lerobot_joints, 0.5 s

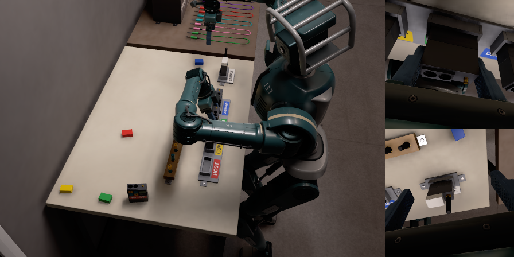R joints 141 77 -125 107 -76 102 -152, 379 -409 1056, 0 0 -100, 0 -100 0, 110. L joints 95 10 -100 100 -61 82 -95, 295 -31 929, -42 0 -91, 0 -100 0, 65. Torso joints 366. Base. Camera 217 989 1995, 11 -65 -75, -98 -18 1
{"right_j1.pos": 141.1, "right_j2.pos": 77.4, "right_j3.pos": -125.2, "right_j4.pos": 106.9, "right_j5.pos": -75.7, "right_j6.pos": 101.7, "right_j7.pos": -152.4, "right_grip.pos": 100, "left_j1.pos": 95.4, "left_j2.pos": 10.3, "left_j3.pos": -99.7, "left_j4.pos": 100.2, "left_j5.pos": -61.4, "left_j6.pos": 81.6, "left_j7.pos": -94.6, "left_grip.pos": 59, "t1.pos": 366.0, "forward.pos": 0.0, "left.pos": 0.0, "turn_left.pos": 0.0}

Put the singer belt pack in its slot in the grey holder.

{"right_j1.pos": 141.1, "right_j2.pos": 77.4, "right_j3.pos": -125.2, "right_j4.pos": 106.9, "right_j5.pos": -75.7, "right_j6.pos": 101.7, "right_j7.pos": -152.4, "right_grip.pos": 100, "left_j1.pos": 95.2, "left_j2.pos": 10.3, "left_j3.pos": -99.7, "left_j4.pos": 100.3, "left_j5.pos": -61.6, "left_j6.pos": 81.2, "left_j7.pos": -94.7, "left_grip.pos": 68, "t1.pos": 365.9, "forward.pos": 0.0, "left.pos": 0.0, "turn_left.pos": 0.0}
